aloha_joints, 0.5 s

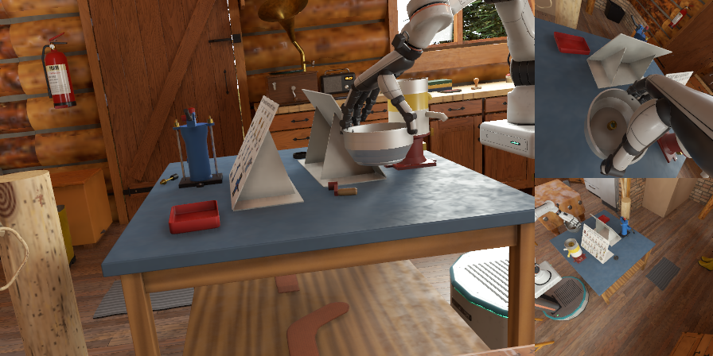R joints -38 40 66 -64 89 72, 691 326 910, 1 2 -100, 65 -76 0, 136, tips 22 -29 167, 30 156 173, 6 154 176, -18 148 173, -39 143 148. Torso joints 413. Base. Camera 1053 1455 1097, -7 -97 -23, -99 10 -11
[-0.661, 0.699, 1.154, -1.124, 1.546, 1.265, 1.00, 0.022, -0.029, 0.167, 0.030, 0.156, 0.173, 0.006, 0.154, 0.176, -0.018, 0.148, 0.173, -0.039, 0.143, 0.148, 0.413, 0.000, 0.000, 0.000]

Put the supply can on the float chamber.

[-0.620, 0.463, 1.315, -1.187, 1.737, 1.237, 1.00, 0.019, -0.019, 0.170, 0.029, 0.141, 0.177, 0.005, 0.146, 0.177, -0.017, 0.145, 0.173, -0.040, 0.147, 0.146, 0.413, 0.000, 0.000, 0.000]
